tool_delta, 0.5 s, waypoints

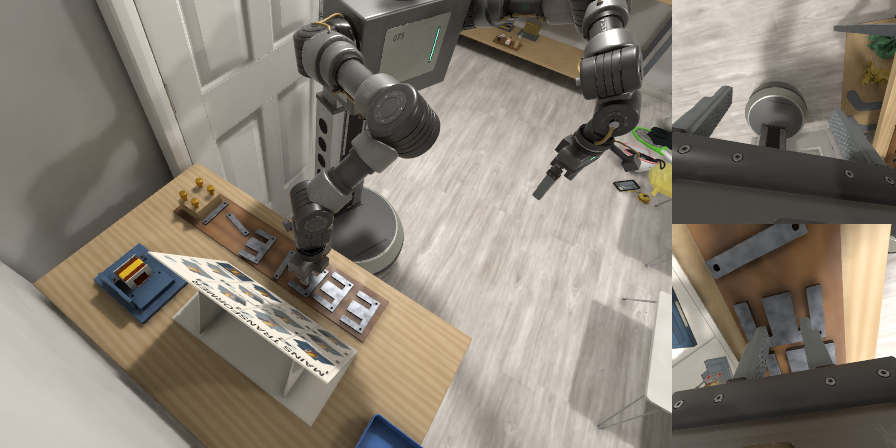R -10 861 437, 0 100 0, 59 0 81, 36. L 559 622 572, 0 100 0, -84 0 -55, 110. Base. Camera 901, 5 82 57, 100 -7 0

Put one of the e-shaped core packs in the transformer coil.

R499499519500500500499 L500500500 B499500500
